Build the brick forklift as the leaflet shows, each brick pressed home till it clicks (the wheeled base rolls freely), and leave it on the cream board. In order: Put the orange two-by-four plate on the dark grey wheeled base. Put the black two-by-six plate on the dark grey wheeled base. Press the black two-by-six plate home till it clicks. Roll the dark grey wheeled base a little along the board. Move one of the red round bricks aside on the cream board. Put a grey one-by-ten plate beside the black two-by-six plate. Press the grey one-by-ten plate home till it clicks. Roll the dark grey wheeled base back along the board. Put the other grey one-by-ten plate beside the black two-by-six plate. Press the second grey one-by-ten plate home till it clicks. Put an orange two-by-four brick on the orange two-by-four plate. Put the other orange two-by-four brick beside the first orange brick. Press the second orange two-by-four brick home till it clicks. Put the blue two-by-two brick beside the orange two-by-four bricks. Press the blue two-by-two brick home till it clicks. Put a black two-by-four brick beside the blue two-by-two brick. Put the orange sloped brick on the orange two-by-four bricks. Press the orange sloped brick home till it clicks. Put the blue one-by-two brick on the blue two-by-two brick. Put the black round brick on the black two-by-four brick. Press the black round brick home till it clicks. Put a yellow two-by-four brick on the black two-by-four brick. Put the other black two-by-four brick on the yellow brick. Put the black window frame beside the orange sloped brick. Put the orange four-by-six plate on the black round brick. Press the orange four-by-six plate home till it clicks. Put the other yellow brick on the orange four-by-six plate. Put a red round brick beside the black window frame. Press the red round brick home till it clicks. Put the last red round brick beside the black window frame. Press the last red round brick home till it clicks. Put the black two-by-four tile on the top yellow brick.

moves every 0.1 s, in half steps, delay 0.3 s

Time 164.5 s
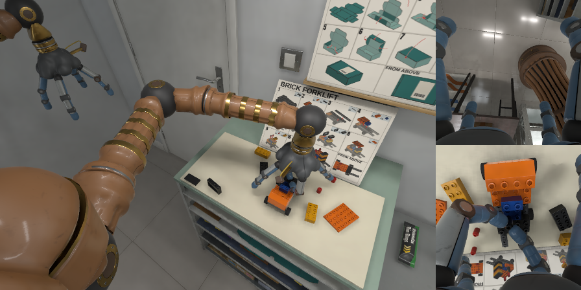C546 R550668359499600502494498600011t500485663i626500672m500516663r365500667e450589382 L364606421500600500596500528196t500610679i610500679m500390679r390500679e298555341

R499500498498500499500
R499502498
R499504498
hold
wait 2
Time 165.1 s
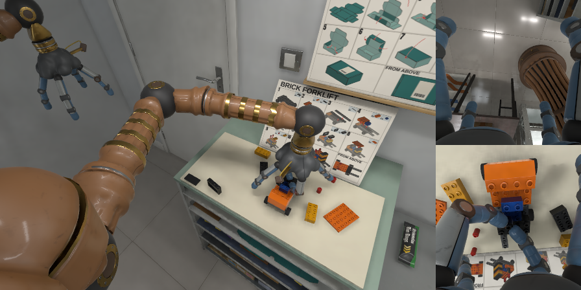C546 R550668359499600501494499600011t500485663i626500672m500515663r365500667e450589382 L364606421500600500596500528196t500610679i610500679m500390679r390500679e298555341

R499502498t500504498i501500499m500495497
Rt500507496i500500499m500490494
R499504498t500509493i497500502m500486490r502500501
Ri494500504r503500502
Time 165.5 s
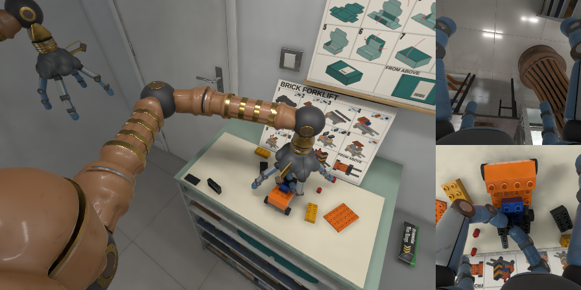C546 R550668359499600501494499600010t500485663i626500672m500515663r365500667e450590382 L364606421500600500596500528196t500610679i610500679m500390679r390500679e298555341

R499504498m501487491r504500502
R499506498i493500503r506500504
Ri496500502r507500504
R497508497i496500502r507500504
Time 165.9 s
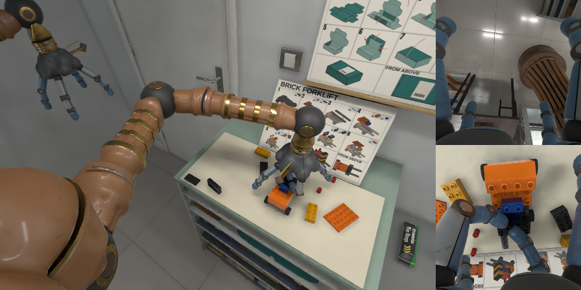C546 R550669359500600502494498600009t500486662i622500674m500515662r368500669e450590382 L363606421500600500596500528196t500610679i610500679m500390679r390500679e298555341

R497510497
R499512498r505500503
R498514499
hold
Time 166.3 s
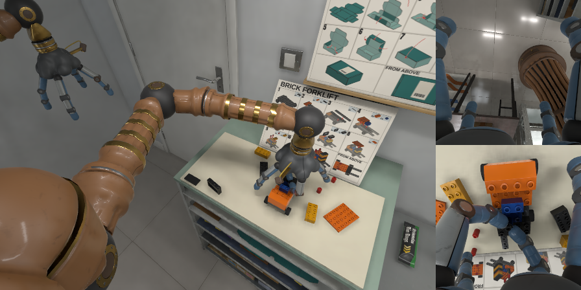C546 R550669359500600502495498600010t500486661i617500677m500515661r376500673e450590382 L363606421500600500596500528196t500610679i610500679m500390679r390500679e298555341

R497514497
hold
hold
hold
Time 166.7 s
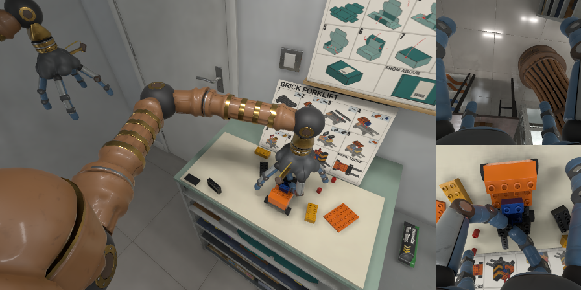C546 R550669359500600502495498600010t500486661i616500677m500515661r380500676e450590382 L363606421500600500596500528196t500610679i610500679m500390679r390500679e298555341

R497506497
R497502497t500506497m500490495
Rt500502499m500496498
R497502497t500499500m500500499
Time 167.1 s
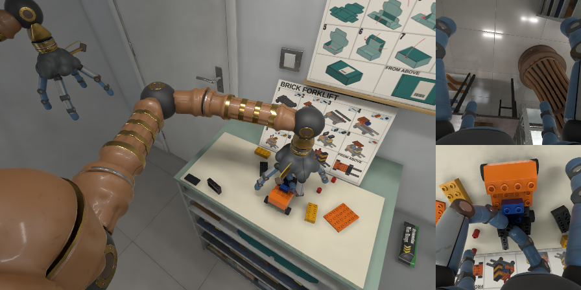C546 R550669359500600502495498600010t500486661i616500677m500515661r380500676e450590382 L364606421500600500596500528196t500610679i610500679m500390679r390500679e298555341

Rt500499500m500501500
Rt500498499m500502500
Rm500502500
hold
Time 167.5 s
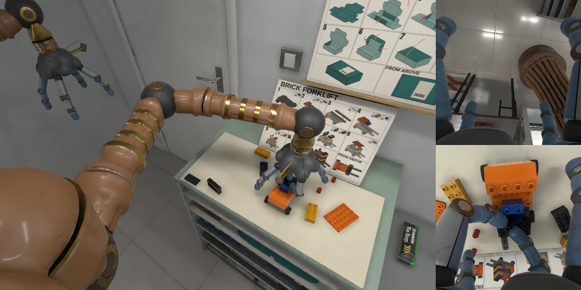C546 R550669359499600502494498600012t500484661i616500677m500516661r380500676e450590382 L364606421500600500596500528196t500610679i610500679m500390679r390500679e298555341

hold
Rt500499501
hold
hold
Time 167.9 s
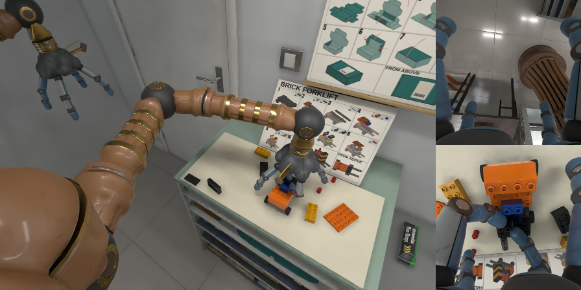C546 R550670359499600501494499600015t500483660i616500677m500518661r380500676e450590382 L364606421500600500596500528196t500610679i610500679m500390679r390500679e298555341

hold
hold
R499488498
R499472498t500500502i530500480m500499502r474500482
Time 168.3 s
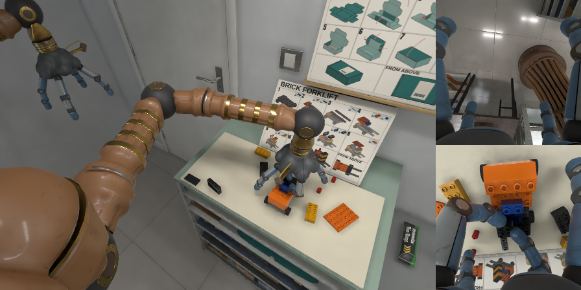C546 R550670359499600501494499600016t500482661i616500677m500518661r380500676e450590382 L364605421500600500596500528196t500610679i610500679m500390679r390500679e298555341

R495448494500502500500t500503502m500497502
R491430487500508500500e489472501 Le512504503
R481428474498522499500t500501500m500499499r493500494
R472438461498536499500t500504497i499500501m500494496r501500500
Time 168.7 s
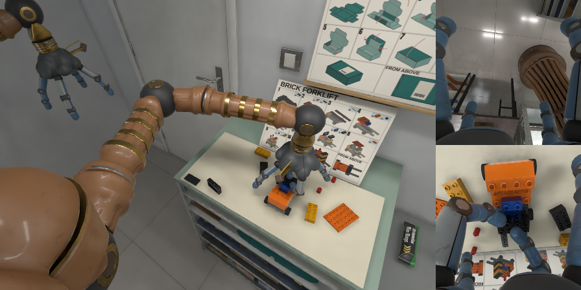C546 R550664358500600501495499600015t500483663i638500664m500517663r361500664e449587382 L364606421500600500596500528196t500610679i610500679m500390679r390500679e298555341

R473464463500540500500t500502499i501500500m500497499r500500499
R484488477499534502500t500504498i496500503m500494497r504500503
R503508503498522501500t500505496i493500506m500492494r506500505
R518522524498510501500t500499502i502500498m500502502r498500498
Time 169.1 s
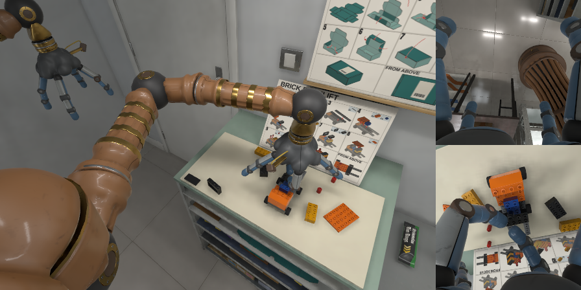C546 R545651352501600501518499598006t500487661i645500659m500512661r357500659e446581382 L363605421500600500596500528196t500610679i610500679m500390679r390500679e298555341

R524540532i508500493
R521550529
R512544516t500499501i505500496r498500499
R503528503i501500499
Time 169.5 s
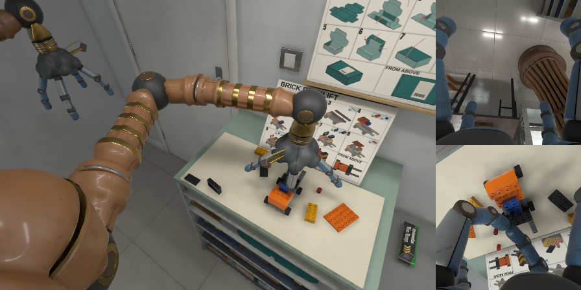C546 R548656356500600500529501596004t500487662i642500661m500511661r357500659e448583382 L364606421500600500596500528196t500610679i610500679m500390679r390500679e298555341

R499512498502500499500
hold
R499498498
hold
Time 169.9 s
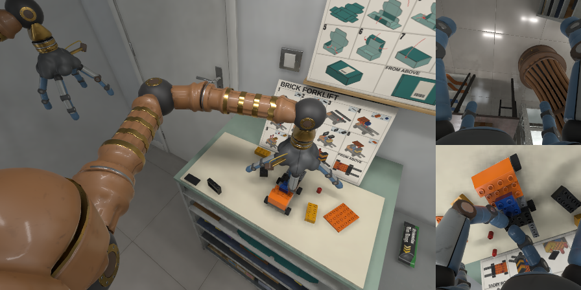C546 R550664358500600500529500596007t500486663i646500658m500513663r354500658e449587382 L364606421500600500596500528196t500610679i610500679m500390679r390500679e298555341

Rr499500499
hold
R499500498
R499506498
R501512498
R501512496
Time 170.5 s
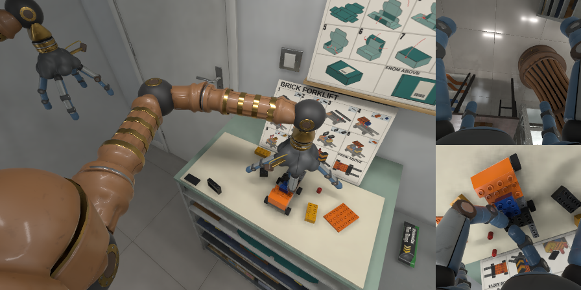C546 R550664358500600500529500596007t500486663i646500657m500513663r354500657e449587382 L364606421500600500596500528196t500610679i610500679m500390679r390500679e298555341

R499510496
R499508498
R499508498m500501501
R499510498
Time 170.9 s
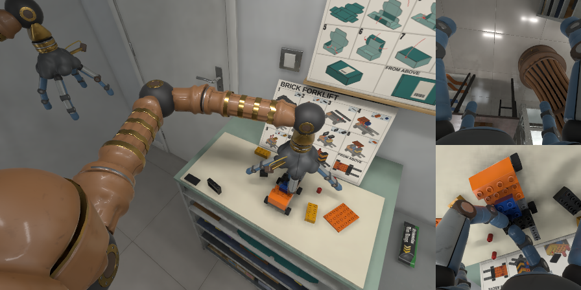C546 R550667358500600500529500596007t500486663i646500657m500513662r354500657e449589382 L364606421500600500596500528196t500610679i610500679m500390679r390500679e298555341

R499510498
hold
R499504498m499502503
R499500498t500502499m499502503
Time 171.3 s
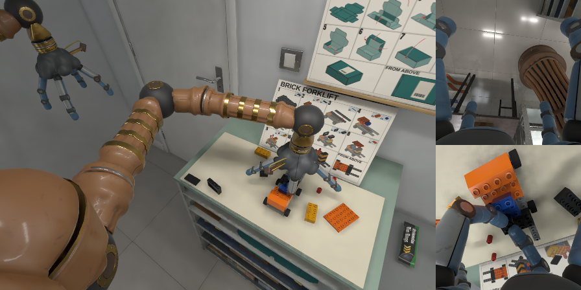C546 R550668358500600500529500596008t500485663i646500657m501513660r354500657e449589382 L363606421500600500596500528196t500610679i610500679m500390679r390500679e298555341

R499496498t500503498i498500502m499499500r503500503
R499492498t500504497i494500505m500497499r507500506
R499490498i493500506m500496498r507500506
R499490498i492500506r508500506
